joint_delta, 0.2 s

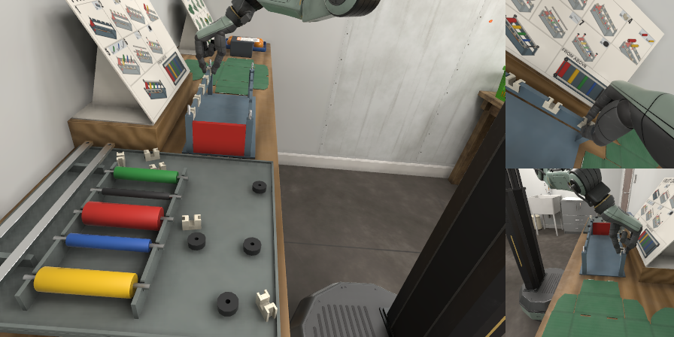R joints 53 44 45 32 -65 -56, 606 -510 966, 5 0 -100, 100 -8 5, 1, tips 20 41 149, 22 67 150, 8 54 76, -13 52 67. Torso joints 781. Base. Camera 485 516 1268, -4 -83 -55, -100 0 8

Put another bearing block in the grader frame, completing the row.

R500503484503511492499t502512496i502488496m500499500r500500500 B500500500
